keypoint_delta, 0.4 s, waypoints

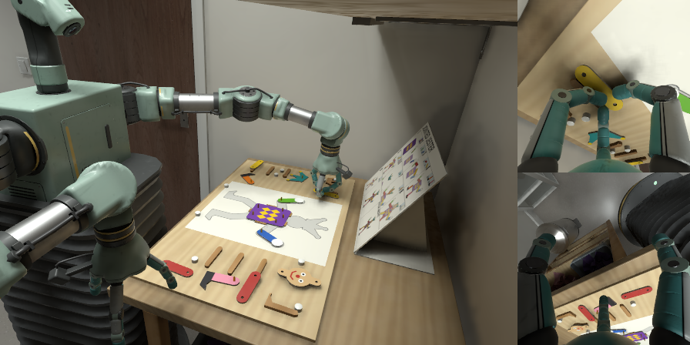R -218 477 421, 0 100 0, -14 0 99, 142, tips 0 -82 147, 71 41 147, -71 41 147. L 239 525 949, 1 100 7, -49 7 -87, 16, tips 0 22 132, 3 -2 130, -19 -12 132. Base. Camera 547, 2 44 90, 100 -4 0

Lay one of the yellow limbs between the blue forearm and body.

R500500500 L462466464510499513503502477t500495498i498501500m504504498 B500500500
